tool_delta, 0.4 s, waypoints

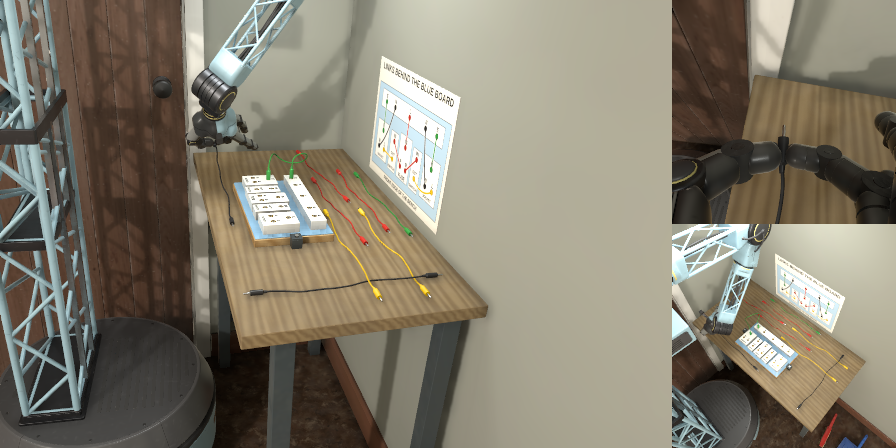R -304 538 1549, -14 72 68, 93 -14 34, 3, tips 0 -15 158, 30 94 176, 0 12 161, -30 108 170. Camera 616, 4 44 90, 100 -8 0

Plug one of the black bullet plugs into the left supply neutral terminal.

R605530398519493488497t500515490i500500500m500475483r500500500
